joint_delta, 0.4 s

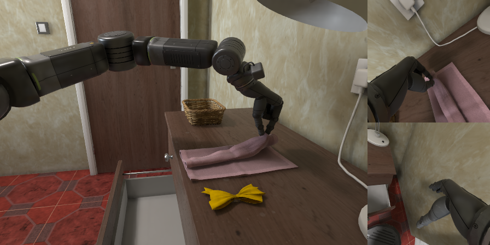R joints 155 9 -83 98 -74 97 -89, 364 65 1114, 0 0 -100, 100 0 0, 96, tips 15 -12 123, 21 106 124, 4 106 125, -13 107 122, -28 104 102. L joints 10 104 -4 76 80 -56 43, 470 711 878, 2 2 -100, -66 -75 -3, 0, tips 16 -37 125, 16 -54 126, 6 -45 63, -10 -43 56, -22 -42 51. Torso joints 144. Camera 619 141 1088, -56 76 -32, 81 59 -1

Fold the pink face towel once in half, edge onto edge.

L488501510499501503501500t500486495i502514495m500500500r500500500l500500500
